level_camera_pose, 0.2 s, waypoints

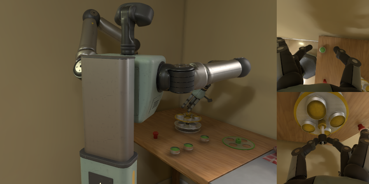R 343 419 1452, -45 86 24, -48 0 -88, 19, tips 0 -20 145, 23 98 133, 0 17 146, -23 95 136. L -108 283 1523, -29 87 40, 81 0 59, 59, tips 0 40 145, 23 -101 131, 0 -38 147, -23 -102 129. Base. Camera 582, 0 22 98, 100 -1 0
R586605613455586524452500412019t500500500i500500500m500500500r500500500 L473571631471587540581500559059t500500500i500500500m500500500r500500500 B500500500

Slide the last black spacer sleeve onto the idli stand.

R586610613455586524452500412004t500509497m500486494r500504496 L473571631471587540581500559060t500500501i500497497
